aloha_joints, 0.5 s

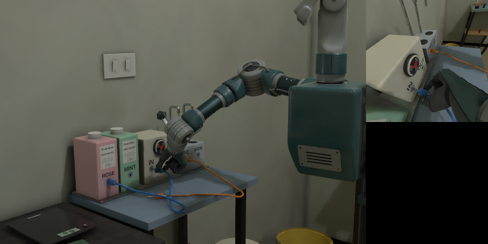R joints 101 14 -123 89 -117 80 10, 652 -46 66, 63 19 -75, 0 -97 -25, 4, tips 15 34 124, 15 61 125, 7 45 62, -10 43 56, -22 42 51. Torso joints 607. Base. Camera -348 1140 511, 59 -78 -18, -80 -60 -1
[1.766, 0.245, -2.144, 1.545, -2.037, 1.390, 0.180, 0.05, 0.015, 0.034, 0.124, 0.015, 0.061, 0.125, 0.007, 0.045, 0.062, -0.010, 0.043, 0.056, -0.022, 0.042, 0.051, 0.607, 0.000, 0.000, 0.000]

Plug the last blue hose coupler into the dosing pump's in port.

[1.746, 0.247, -2.150, 1.543, -2.120, 1.370, 0.300, 0.00, 0.017, 0.052, 0.117, 0.019, 0.043, 0.117, 0.007, 0.045, 0.063, -0.010, 0.043, 0.056, -0.021, 0.041, 0.051, 0.607, 0.000, 0.000, 0.000]
